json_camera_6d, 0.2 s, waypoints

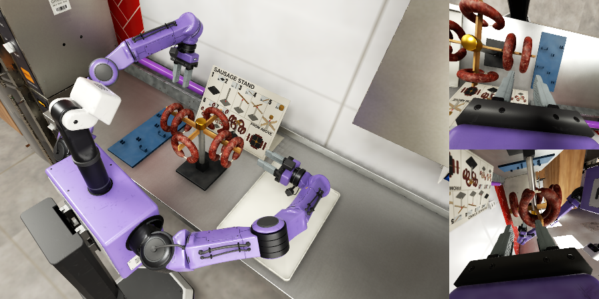R 148 33 1146, -80 -46 38, -60 60 -53, 45. L -170 -265 1201, -23 81 54, -80 -47 37, 41. Base. Camera 1104, 4 -66 -75
{"right": {"position": [0.148, 0.033, 1.146], "rotation": [-0.021, 0.656, 0.755, -0.599, 0.596, -0.535], "gripper": 0.045}, "left": {"position": [-0.170, -0.265, 1.201], "rotation": [-0.558, 0.343, -0.756, -0.798, -0.473, 0.374], "gripper": 0.041}, "base": [0.000, 0.000, 0.000]}

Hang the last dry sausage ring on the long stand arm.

{"done": true}
